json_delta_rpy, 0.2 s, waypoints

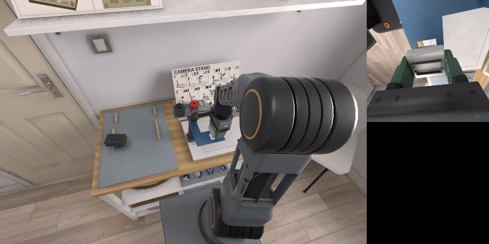R 371 -98 199, -1 0 -100, 100 -2 -1, 55. Base. Head -15 50. Camera 14 146 737, 62 -17 -77, -26 -97 0

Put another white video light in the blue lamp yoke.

{"arm": {"position": {"x": 1.2, "y": 0.8, "z": -12.1}, "grip": 0.49}, "base": {"forward": 0.1, "left": 0.0, "turn_left": 0.0}, "head": {"pan": 0.1, "tilt": 0.0}}
